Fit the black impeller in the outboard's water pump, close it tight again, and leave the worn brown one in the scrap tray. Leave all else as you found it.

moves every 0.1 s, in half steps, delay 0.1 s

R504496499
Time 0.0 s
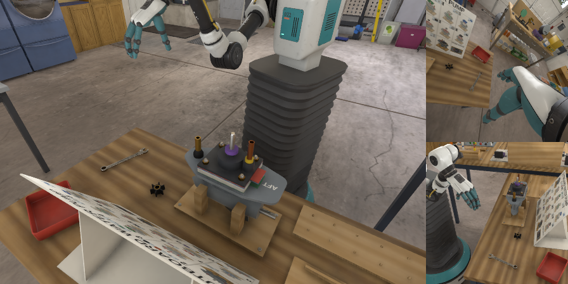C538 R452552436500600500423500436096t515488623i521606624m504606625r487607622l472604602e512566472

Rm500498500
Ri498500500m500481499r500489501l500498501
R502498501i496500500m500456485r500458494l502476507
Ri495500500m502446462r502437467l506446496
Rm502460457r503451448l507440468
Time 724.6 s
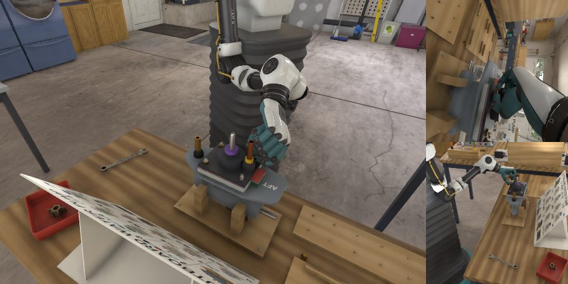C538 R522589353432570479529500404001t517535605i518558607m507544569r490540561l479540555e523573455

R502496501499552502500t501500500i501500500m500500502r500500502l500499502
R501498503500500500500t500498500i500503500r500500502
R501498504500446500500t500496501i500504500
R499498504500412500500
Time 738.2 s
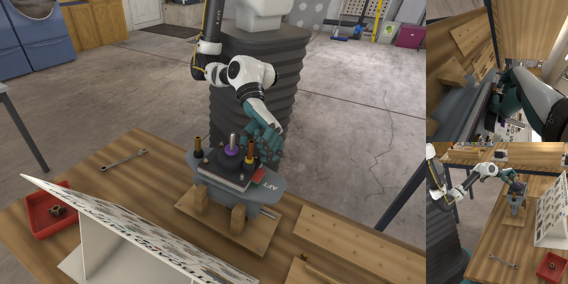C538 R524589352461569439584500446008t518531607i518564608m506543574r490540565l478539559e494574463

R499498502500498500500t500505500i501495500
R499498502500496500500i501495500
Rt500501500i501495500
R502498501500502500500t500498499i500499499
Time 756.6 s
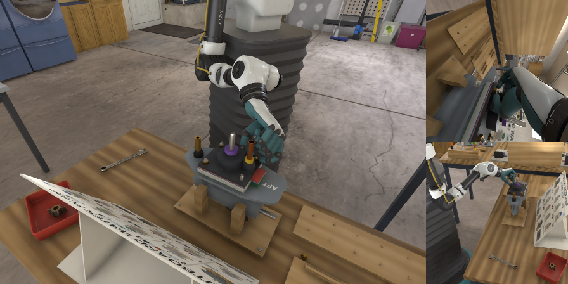C538 R523589352461569440583499445006t517532606i519563607m506543571r490540563l479539556e494574464

Rm500500502
Rr500500501l500500501
Rm500501501l500500501
R500498500500498500500t500504501i500496501m500501501r500501501l500500501
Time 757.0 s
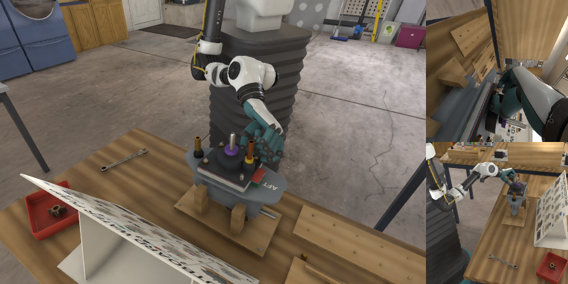C538 R524589352461570440584500446008t517531606i518564607m506543573r490540565l479539559e494574464

R500496500500494500500
R501496503t500504500i500495500m500500501
R502496501500498500500t500499500i501494500
R503498499500518500500t500499499i501497499
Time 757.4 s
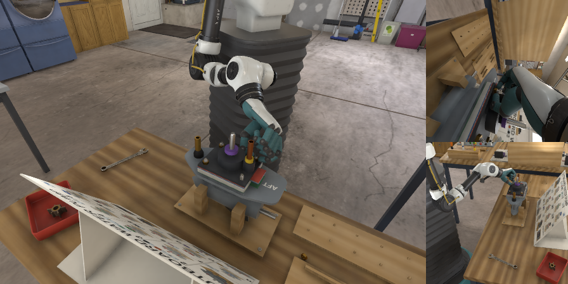C538 R523589352463570439585500448003t518534607i518560609m506544574r491540566l479539559e492574463

R503498499500548500500t501504497i502494496m500500498r500500498l500500498
R502500501500574500500t501510495i502490493m500500497r500500497
R504498501499592502500t501512494i502488492m500500497l501500497
R504498501501602503500t502512494i502486492m500500497r499500497
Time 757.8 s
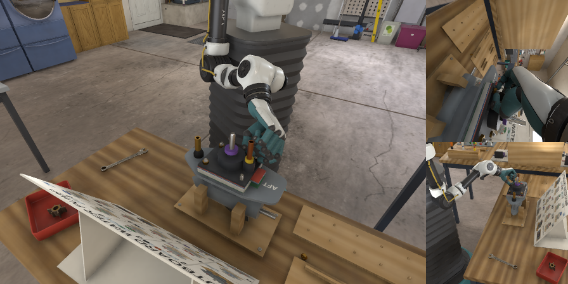C538 R523589352446570454564499423001t517535605i519558608m506544572r491540563l478539557e511575462

R504498499501608503500m500500497r499500497l501501498
R504498499500600500500t502509496i502489494m500500498r500500498l500500499
R504498501497566501500t500503498i500497498m500500501r501500501l500500501
R503498503498522499500t500499500i499502500m500500502
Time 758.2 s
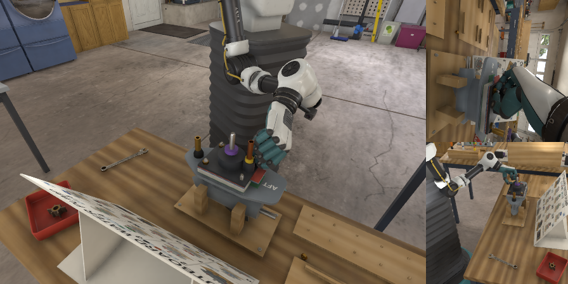C538 R522589354428570497505500400001t517535606i520558608m507544569r490540561l479540555e527570450

R503500503500466500500t501497500i499504500r500500502
R501500504502424501500t501496501i499504500
R498498506500400500500
R498498506500396500500t500499499
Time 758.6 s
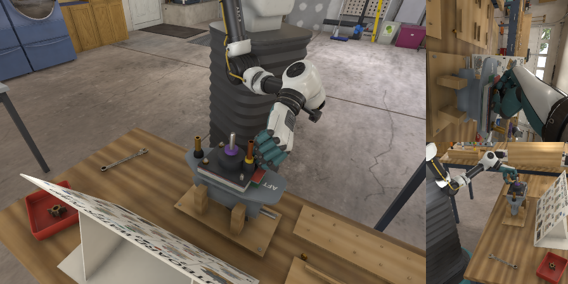C538 R523589353430570486520500402005t517532606i519561608m506544571r491540563l479540557e524572455

R499496504498400499500t500501499i500501500
R499496502498406499500t500503500i500497500m500500504r499500503l500499503
R501496503498430499500t500504501i500495500
R504496501500460500500t500504501l500500502
